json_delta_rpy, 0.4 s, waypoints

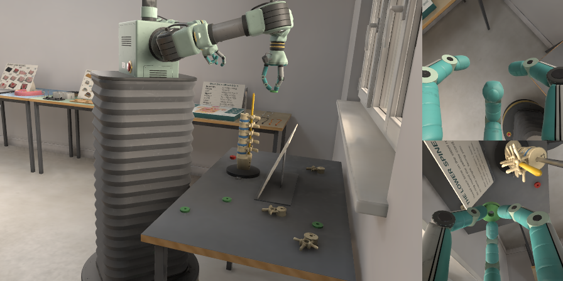R 488 -246 384, 2 0 -100, 10 100 1, 18, tips 0 -17 145, 15 8 146, -15 8 146. L 526 328 436, 57 15 -81, 49 -85 19, 48, tips 0 32 139, 38 -22 146, 18 11 95. Base. Camera -434 -1434 523, 46 85 -25, 89 -46 5

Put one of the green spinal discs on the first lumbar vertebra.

{"right": {"position": {"x": -76.7, "y": 68.7, "z": 26.5}, "rotation": {"roll": 0.2, "pitch": 0.5, "yaw": 3.9}, "grip": 0.03, "thumb": {"thumb_x": 0.0, "thumb_y": 3.0, "thumb_z": -1.0}, "index": {"index_x": -5.0, "index_y": -3.0, "index_z": -2.0}, "middle": {"middle_x": 6.0, "middle_y": -2.0, "middle_z": -2.0}}, "left": {"position": {"x": 0.1, "y": 0.4, "z": 0.2}, "rotation": {"roll": 0.0, "pitch": -0.1, "yaw": 0.0}, "thumb": {"thumb_x": 0.0, "thumb_y": -0.1, "thumb_z": 0.0}, "index": {"index_x": 0.2, "index_y": -0.2, "index_z": 0.0}, "middle": {"middle_x": -0.1, "middle_y": 0.0, "middle_z": 0.0}}}
